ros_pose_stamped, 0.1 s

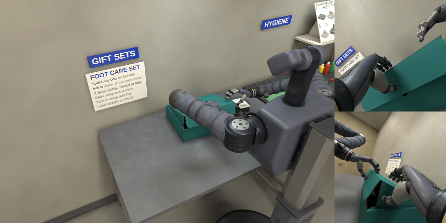R 544 -154 976, -1 84 -54, 38 50 77, 60, tips 15 9 124, 21 84 125, 4 84 125, -12 84 122, -27 87 109. L 520 21 974, 65 -5 -76, -76 6 -65, 55, tips 15 -11 125, 21 -82 126, 4 -82 126, -13 -79 122, -27 -80 109. Base. Camera -423 731 1809, 74 -33 -58, -43 -90 -3
right_pose: {position: {x: 0.5444, y: -0.1538, z: 0.9758}, orientation: {x: -0.170, y: -0.862, z: -0.468, w: 0.096}}
right_gripper: {position: 0.0602}
right_thumb: {thumb_x: 0.0150, thumb_y: 0.0090, thumb_z: 0.1240}
right_index: {index_x: 0.0209, index_y: 0.0840, index_z: 0.1254}
right_middle: {middle_x: 0.0042, middle_y: 0.0844, middle_z: 0.1255}
right_ring: {ring_x: -0.0125, ring_y: 0.0843, ring_z: 0.1219}
right_little: {little_x: -0.0272, little_y: 0.0868, little_z: 0.1093}
left_pose: {position: {x: 0.5202, y: 0.0207, z: 0.9737}, orientation: {x: -0.638, y: 0.687, z: -0.254, w: 0.237}}
left_gripper: {position: 0.0553}
left_thumb: {thumb_x: 0.0150, thumb_y: -0.0114, thumb_z: 0.1246}
left_index: {index_x: 0.0212, index_y: -0.0818, index_z: 0.1262}
left_middle: {middle_x: 0.0040, middle_y: -0.0816, middle_z: 0.1258}
left_ring: {ring_x: -0.0128, ring_y: -0.0789, ring_z: 0.1216}
left_little: {little_x: -0.0270, little_y: -0.0801, little_z: 0.1093}
base: {forward: 0.0000, left: 0.0000, turn_left: 0.000}

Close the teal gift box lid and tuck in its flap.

right_pose: {position: {x: 0.5448, y: -0.1538, z: 0.9756}, orientation: {x: -0.170, y: -0.862, z: -0.468, w: 0.096}}
right_gripper: {position: 0.0603}
right_thumb: {thumb_x: 0.0150, thumb_y: 0.0089, thumb_z: 0.1239}
right_index: {index_x: 0.0209, index_y: 0.0844, index_z: 0.1254}
right_middle: {middle_x: 0.0042, middle_y: 0.0842, middle_z: 0.1254}
right_ring: {ring_x: -0.0124, ring_y: 0.0837, ring_z: 0.1219}
right_little: {little_x: -0.0272, little_y: 0.0867, little_z: 0.1093}
left_pose: {position: {x: 0.5226, y: 0.0206, z: 0.9739}, orientation: {x: -0.636, y: 0.683, z: -0.263, w: 0.243}}
left_gripper: {position: 0.0530}
left_thumb: {thumb_x: 0.0151, thumb_y: -0.0132, thumb_z: 0.1246}
left_index: {index_x: 0.0212, index_y: -0.0811, index_z: 0.1257}
left_middle: {middle_x: 0.0037, middle_y: -0.0814, middle_z: 0.1257}
left_ring: {ring_x: -0.0128, ring_y: -0.0793, ring_z: 0.1216}
left_little: {little_x: -0.0275, little_y: -0.0811, little_z: 0.1093}
